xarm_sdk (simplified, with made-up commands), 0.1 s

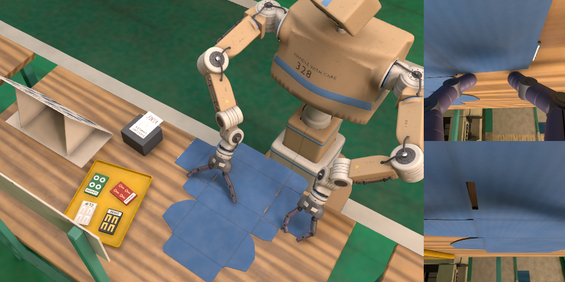R 564 -130 851, 64 8 -76, -8 100 3, 126, tips 0 -101 126, 0 101 129. L 527 210 865, 68 -4 -73, 5 100 -1, 34, tips 0 23 146, 0 -28 147. Base. Camera 1221 384 2333, -46 -36 -81, -61 79 0
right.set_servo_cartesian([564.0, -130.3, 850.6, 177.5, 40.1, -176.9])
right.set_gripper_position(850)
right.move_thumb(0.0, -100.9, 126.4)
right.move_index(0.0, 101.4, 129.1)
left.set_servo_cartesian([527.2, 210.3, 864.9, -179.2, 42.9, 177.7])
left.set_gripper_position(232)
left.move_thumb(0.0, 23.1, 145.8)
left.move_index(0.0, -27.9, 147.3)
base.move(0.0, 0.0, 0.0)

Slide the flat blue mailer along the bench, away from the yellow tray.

right.set_servo_cartesian([564.5, -129.1, 850.4, 177.0, 40.1, -177.3])
right.move_thumb(0.0, -101.7, 126.3)
right.move_index(0.0, 102.0, 128.4)
left.set_servo_cartesian([526.1, 212.4, 860.1, -179.9, 42.2, 176.9])
left.set_gripper_position(119)
left.move_thumb(0.0, 16.8, 144.2)
left.move_index(0.0, -14.8, 143.8)
base.move(-9.1, 15.3, 0.0)
